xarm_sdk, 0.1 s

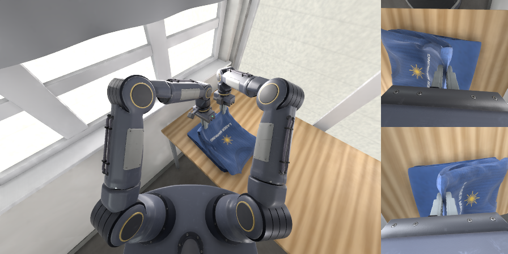R 585 -194 160, -15 -11 -98, -72 -67 18, 7. L 477 -79 159, -13 -14 -98, 72 67 -18, 7. Base. Head 0 54. Camera 46 -1 754, 58 0 -81, 0 -100 0
right.set_servo_cartesian([584.6, -194.2, 159.6, 169.5, 1.0, -46.9])
right.set_gripper_position(57)
left.set_servo_cartesian([477.3, -79.5, 159.1, -169.4, 0.8, 133.2])
left.set_gripper_position(58)
base.move(0.0, 0.0, 0.0)
head.move(0.0, 54.4)

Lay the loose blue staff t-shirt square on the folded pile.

right.set_servo_cartesian([598.4, -181.8, 137.1, 169.3, 0.8, -46.9])
right.set_gripper_position(51)
left.set_servo_cartesian([490.4, -67.2, 136.5, -169.2, 0.9, 133.2])
left.set_gripper_position(49)
